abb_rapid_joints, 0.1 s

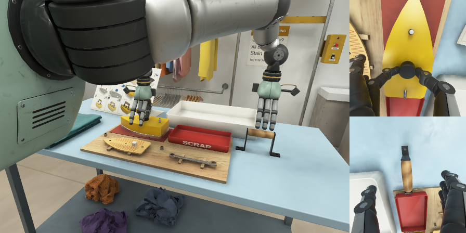R joints 109 38 -138 47 -75 35 -82, 627 -512 144, -4 1 -100, -100 2 4, 126, tips 0 -76 145, 23 74 146, 0 74 147, -23 74 146. L joints 101 -4 -120 59 -67 25 -24, 621 -19 87, 0 -2 -100, 100 -1 0, 27, tips 0 22 144, 23 -87 141, 0 -22 146, -23 -89 140. Torso joints 708. Base. Camera -168 -405 417, 89 28 -35, 31 -95 3
T_ROB_R: MoveAbsJ [108.8,37.7,-137.6,46.7,-75.3,35.4,-82.2], vmax, fine, tool0;
T_ROB_R: g_MoveTo 126.1;
T_ROB_R: Set_thumb [0.0,-75.7,145.2];
T_ROB_R: Set_index [23.0,74.3,146.3];
T_ROB_R: Set_middle [0.0,74.0,146.5];
T_ROB_R: Set_ring [-23.0,74.2,146.3];
T_ROB_L: MoveAbsJ [101.2,-4.2,-119.8,59.5,-67.3,25.0,-24.3], vmax, fine, tool0;
T_ROB_L: g_MoveTo 26.6;
T_ROB_L: Set_thumb [0.0,22.5,144.2];
T_ROB_L: Set_index [23.0,-86.7,140.5];
T_ROB_L: Set_middle [0.0,-21.8,145.8];
T_ROB_L: Set_ring [-23.0,-88.6,140.1];
Set_torso [707.6];
Set_base [0.0,0.0,0.0];

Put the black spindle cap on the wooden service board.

T_ROB_R: MoveAbsJ [108.9,37.9,-137.6,46.9,-75.3,35.3,-82.1], vmax, fine, tool0;
T_ROB_R: Set_thumb [0.0,-76.4,144.4];
T_ROB_R: Set_index [23.0,74.5,146.1];
T_ROB_R: Set_middle [0.0,74.4,146.4];
T_ROB_R: Set_ring [-23.0,73.7,146.9];
T_ROB_L: MoveAbsJ [101.8,-3.9,-119.5,60.0,-67.7,25.1,-24.3], vmax, fine, tool0;
T_ROB_L: g_MoveTo 12.1;
T_ROB_L: Set_thumb [0.0,-8.2,129.4];
T_ROB_L: Set_index [23.0,-79.7,144.5];
T_ROB_L: Set_middle [0.0,21.6,120.2];
T_ROB_L: Set_ring [-23.0,-85.5,141.8];
Set_base [0.0,0.2,0.0];
